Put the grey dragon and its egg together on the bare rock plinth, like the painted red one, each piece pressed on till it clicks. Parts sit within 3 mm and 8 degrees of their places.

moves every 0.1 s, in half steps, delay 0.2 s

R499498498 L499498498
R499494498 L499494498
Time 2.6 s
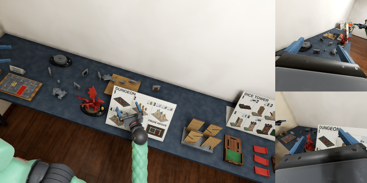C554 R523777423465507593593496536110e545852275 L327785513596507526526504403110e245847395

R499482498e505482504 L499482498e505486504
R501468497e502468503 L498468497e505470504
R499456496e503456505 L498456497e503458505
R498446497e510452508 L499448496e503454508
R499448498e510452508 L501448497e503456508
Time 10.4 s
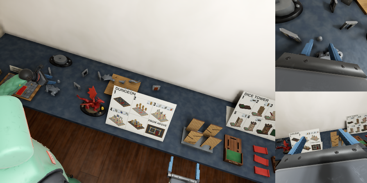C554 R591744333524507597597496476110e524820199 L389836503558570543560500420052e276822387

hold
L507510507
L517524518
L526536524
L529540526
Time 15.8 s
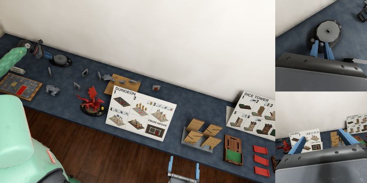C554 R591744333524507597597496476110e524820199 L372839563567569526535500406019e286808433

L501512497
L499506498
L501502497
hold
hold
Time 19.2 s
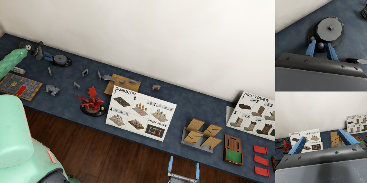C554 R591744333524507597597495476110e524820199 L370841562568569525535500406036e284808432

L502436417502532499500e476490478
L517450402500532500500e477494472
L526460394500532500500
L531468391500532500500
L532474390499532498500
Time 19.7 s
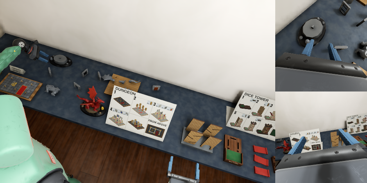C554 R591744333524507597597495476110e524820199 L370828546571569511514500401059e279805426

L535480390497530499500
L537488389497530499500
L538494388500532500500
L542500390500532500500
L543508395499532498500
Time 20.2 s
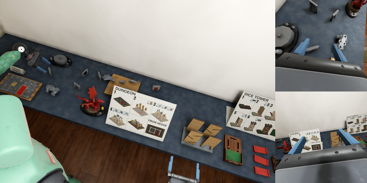C554 R591744333524507597597496476110e524820199 L380823514571569488483500401076e273806415

L544522401497532499500
L543534413498532501500
L534536443500524500500
L525530469499514498500
L511516488499506498500
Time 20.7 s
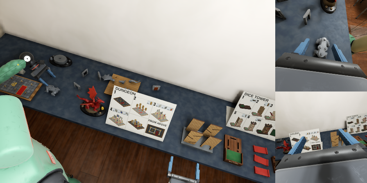C554 R591744333524507597597496476110e524820199 L391828488564570468456500410076e273807414

hold
hold
hold
hold
hold
hold
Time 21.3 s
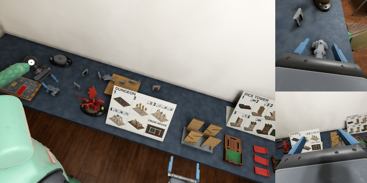C554 R591744333524507597597496476110e524820199 L394832486564569465452500412076e273807414

hold
L499498498
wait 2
L500498500
hold
L499500498
L493508500500496500500
L487520502501494502500
L481530503501494502500
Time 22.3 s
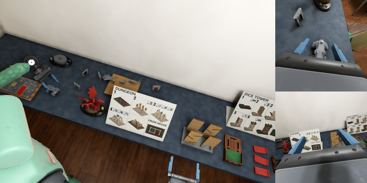C554 R591744333524507597597496476110e524820199 L393833487564569466453500411076e273808413

L479534504503494501500
L481528503
L487518502500500500500
L493510500
hold
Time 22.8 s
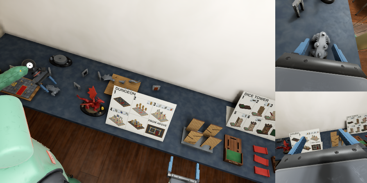C554 R591744333524507597597496476110e524820199 L389840488565570469457500410076e273809409

hold
L499496498500500500460
L499496498500500500460
L499496498500500500460
hold
L499498498500500500460
L499498498500500500490
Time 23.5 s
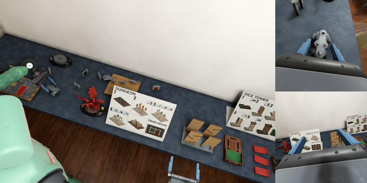C554 R591744333524507597597496476110e524820199 L388841488565570469456500410047e273809409

L499498498500500500490
L499498498500500500490
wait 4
L499482498
L499462503500498500500
L499440520500496500500
L498428540500492500500
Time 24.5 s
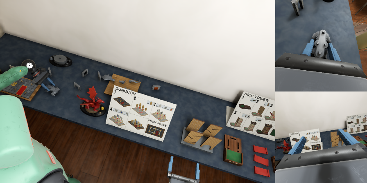C554 R591744333524507597597496476110e524820199 L388839488565570469457500410047e272809409

L496428565500490500500
L494438585500490500500
L495450597500490500500
L494458600502490499500
L494464603502490499500
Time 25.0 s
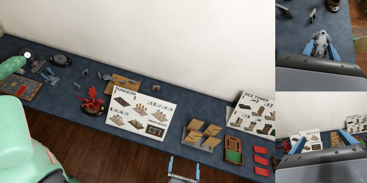C554 R591744333524507597597496476110e524820199 L387822505567570474464499407047e274802424

L493470605500490500500
L494476607500490500500
L493484605503490501500e534472569
L493494608503490501500
L495504604500490500500
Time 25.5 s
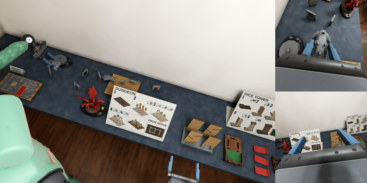C554 R591744333524507597597495476110e524820199 L386816531569569479471499404047e280794439

L496520594501490502500
L496538580503490501500
L496544548503492501500
L498540516502494499500
L500522500
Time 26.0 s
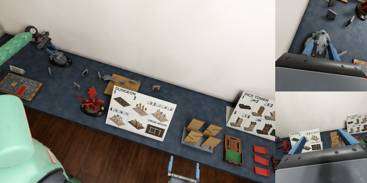C554 R591744333524507597597495476110e524820199 L384821560570570485480499402047e291790455

L501506494
hold
hold
hold
hold
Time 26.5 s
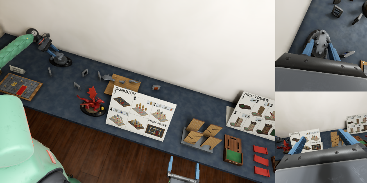C554 R591744333524507597597496476110e524820199 L384826561571570487482500402047e292792454

hold
hold
L501494497
hold
L501492497
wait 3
L509502503
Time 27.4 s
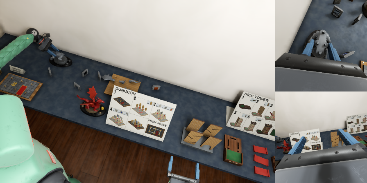C554 R591744333524507597597496476110e524820199 L385826561571570487482500402047e292792454

L517508511
L514512507
L507512503501500502500
L501514497
L498510497500500500500
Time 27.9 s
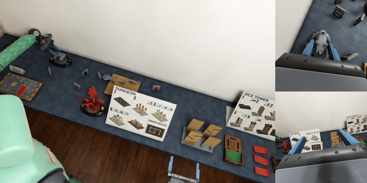C554 R591744333524507597597496476110e524820199 L387829563570570487482500402047e295793456

L498506497
hold
hold
hold
hold
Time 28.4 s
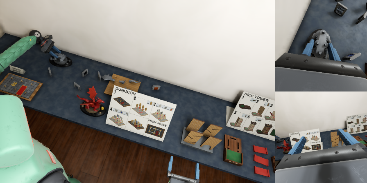C554 R591744333524507597597496476110e524820199 L387832563570570487482499402047e296794456

L501500497
L501508497
L499512498e514514500
L499516498
L499518498
L499516498
